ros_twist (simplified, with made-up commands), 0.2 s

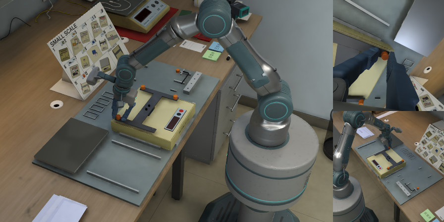R 602 202 99, 23 4 -97, 95 19 23, 24. Base. Camera -149 1273 1259, 33 -67 -66, -89 -45 1

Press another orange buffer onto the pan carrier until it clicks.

twist: {linear: {x: 0.006, y: -0.007, z: 0.066}, angular: {x: -0.01, y: 0.00, z: 0.04}}
gripper: {position: 0.024}
cmd_vel: {linear: {x: 0.000, y: 0.000}, angular: {z: 0.00}}
